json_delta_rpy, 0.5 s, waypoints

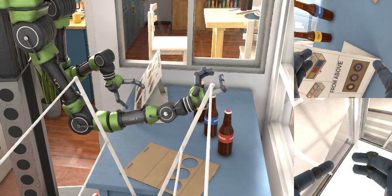R 739 -267 1216, 63 48 61, -64 76 8, 30, tips 0 -24 129, 12 23 131, -12 23 131. L 415 57 963, 77 -4 -64, -63 -14 -76, 114, tips 0 66 146, 12 -65 146, -12 -65 146. Camera 458 -1431 1730, 1 89 -46, 100 -3 -3

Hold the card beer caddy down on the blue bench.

{"right": {"position": {"x": 60.4, "y": -56.3, "z": -154.1}, "rotation": {"roll": -9.6, "pitch": 43.8, "yaw": -22.9}, "thumb": {"thumb_x": 0.0, "thumb_y": 0.1, "thumb_z": -0.3}, "index": {"index_x": 0.0, "index_y": 0.2, "index_z": 0.1}, "middle": {"middle_x": 0.0, "middle_y": 0.2, "middle_z": 0.1}}, "left": {"position": {"x": 36.8, "y": -107.8, "z": -16.6}, "rotation": {"roll": -10.2, "pitch": 8.1, "yaw": -4.3}, "thumb": {"thumb_x": 0.0, "thumb_y": 0.3, "thumb_z": -0.1}, "index": {"index_x": 0.0, "index_y": -0.1, "index_z": -0.1}, "middle": {"middle_x": 0.0, "middle_y": -0.1, "middle_z": -0.1}}}
